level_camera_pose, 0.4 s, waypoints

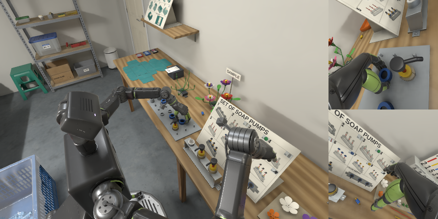R 260 580 367, 0 100 0, 89 0 45, 96, tips 15 -12 123, 21 106 124, 4 106 125, -13 107 122, -28 104 102. L 42 823 843, 0 100 -1, -92 0 39, 34, tips 15 -23 124, 24 -72 125, 6 -73 125, -10 -40 63, -21 -39 57. Base. Camera 849, -6 65 76, 100 9 0
R565645342500600500589500545096t500500500i500500500m500500500r500500500l500500500 L511706461500600499408500539034t500500500i500500500m500500500r500500500l500500500 B500500500

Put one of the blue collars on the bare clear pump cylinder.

L511690457500600499408500540019t502479494i499513497m500511497r500500496l500500497
